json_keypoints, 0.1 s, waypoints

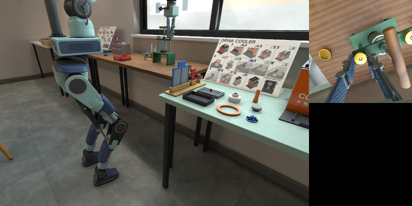R 632 -53 998, 1 0 -100, 0 100 0, 27. Base. Camera -201 -1029 1036, 53 74 -42, 82 -58 0
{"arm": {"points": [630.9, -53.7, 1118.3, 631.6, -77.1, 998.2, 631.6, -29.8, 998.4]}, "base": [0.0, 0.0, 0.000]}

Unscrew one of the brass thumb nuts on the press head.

{"arm": {"points": [631.2, -52.7, 1118.3, 634.1, -61.8, 998.3, 629.5, -42.4, 998.4]}}
